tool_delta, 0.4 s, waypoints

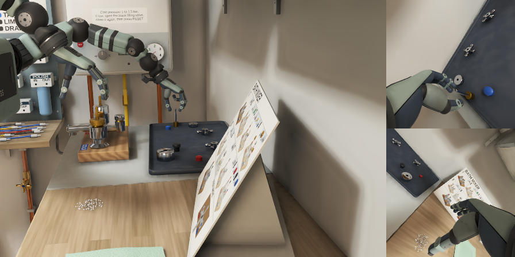R -258 184 1004, 0 100 0, 100 0 0, 81, tips 13 -10 103, 18 89 104, 3 90 105, -11 90 102. L -76 358 1631, 0 100 0, -99 0 12, 26, tips 13 -20 105, 20 -59 105, 5 -58 105, -8 -34 56. Base. Camera 433, -1 26 97, 100 2 0

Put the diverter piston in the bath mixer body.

R500500500500500500500 L508498542500500500499t500500500i499500500m500500500r500500501 B500500500
